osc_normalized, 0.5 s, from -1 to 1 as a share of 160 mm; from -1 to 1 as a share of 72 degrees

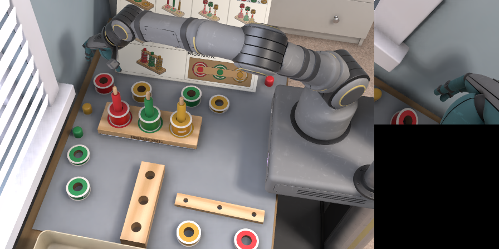R 626 -54 930, -5 -9 -99, 94 -33 -2, 78, tips 13 -6 105, 20 85 106, 5 85 106. Base. Camera 296 720 1848, 8 -56 -83, -99 -16 2

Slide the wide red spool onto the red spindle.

[0.124, -0.206, -0.517, 0.344, -0.119, -0.006, -0.91, 0.000, 0.000, 0.000, 0.000, 0.000, 0.000, 0.000, 0.000, 0.000, 0.000, 0.000, 0.000]
